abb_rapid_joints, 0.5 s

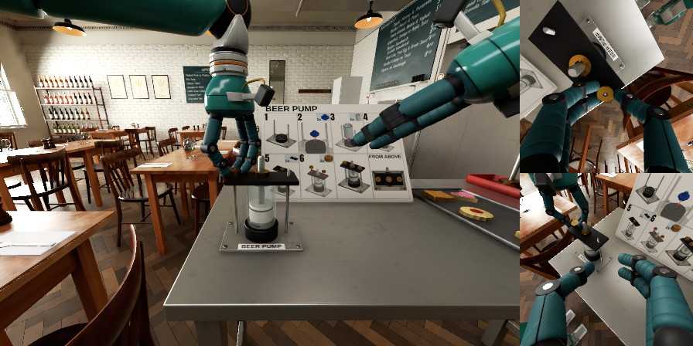R joints 58 83 -45 133 -113 42 -59, 461 -152 1058, 59 54 -60, 68 -73 0, 33, tips 0 -26 145, 12 24 146, -12 25 147. L joints 96 33 -70 70 -89 94 -165, 533 47 994, -1 0 -100, -74 67 1, 18, tips 0 18 145, 12 -17 146, -12 -17 146. Torso joints 483. Base. Head 0 17. Camera 201 0 1085, 96 0 -29, 0 -100 0
T_ROB_R: MoveAbsJ [58.3,83.4,-45.1,132.9,-112.6,42.3,-58.5], vmax, fine, tool0;
T_ROB_R: g_MoveTo 33.2;
T_ROB_R: Set_thumb [0.0,-25.7,145.2];
T_ROB_R: Set_index [11.5,24.4,146.2];
T_ROB_R: Set_middle [-11.5,24.8,146.7];
T_ROB_L: MoveAbsJ [95.6,32.5,-70.0,69.7,-88.7,93.7,-165.1], vmax, fine, tool0;
T_ROB_L: g_MoveTo 18.2;
T_ROB_L: Set_thumb [0.0,18.3,145.3];
T_ROB_L: Set_index [11.5,-17.3,146.1];
T_ROB_L: Set_middle [-11.5,-16.6,146.4];
Set_torso [483.4];
Set_base [0.0,0.0,0.0];
Set_head [-0.1,17.2];

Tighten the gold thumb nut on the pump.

T_ROB_L: MoveAbsJ [96.1,32.6,-70.2,69.8,-88.3,93.7,-124.0], vmax, fine, tool0;
T_ROB_L: g_MoveTo 25.8;
T_ROB_L: Set_thumb [0.0,21.6,145.3];
T_ROB_L: Set_index [11.5,-20.2,146.1];
T_ROB_L: Set_middle [-11.5,-21.1,146.3];
Set_base [0.1,0.0,0.0];
